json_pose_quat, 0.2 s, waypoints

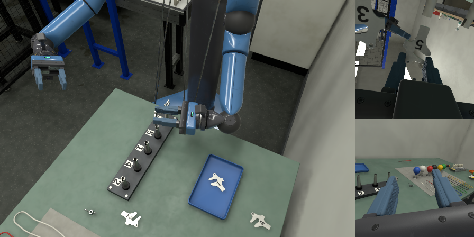R 583 -143 217, 48 87 6, 80 -47 37, 57. L 445 164 152, 50 -87 -1, 86 49 -10, 31. Base. Camera 827 521 869, -47 -34 -82, -59 80 0
{"right": {"position": [0.583, -0.143, 0.217], "rotation": [0.243, -0.514, -0.455, -0.686], "gripper": 0.057}, "left": {"position": [0.445, 0.164, 0.152], "rotation": [0.590, 0.325, 0.631, -0.385], "gripper": 0.031}, "base": [0.000, 0.000, 0.000]}

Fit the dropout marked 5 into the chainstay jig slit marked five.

{"right": {"rotation": [0.245, -0.513, -0.457, -0.684]}, "left": {"position": [0.443, 0.165, 0.146], "rotation": [0.590, 0.327, 0.631, -0.384], "gripper": 0.000}}
